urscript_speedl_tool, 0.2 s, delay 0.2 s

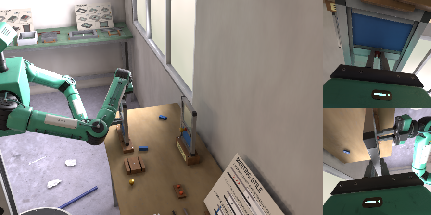R -235 953 1764, -12 89 44, -97 0 -26, 19. L -260 1110 1776, 96 -2 26, -26 -1 96, 17. Base. Camera 1253, 0 50 87, 100 1 0

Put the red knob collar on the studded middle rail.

speedl(in_tool([0.002, -0.001, -0.002, 0.01, 0.00, 0.00]), a=5) # right
rq_move(163) # right
speedl(in_tool([0.000, 0.000, -0.006, 0.00, 0.00, 0.00]), a=5) # left
rq_move(179) # left
set_base([0.000, 0.000, 0.00])
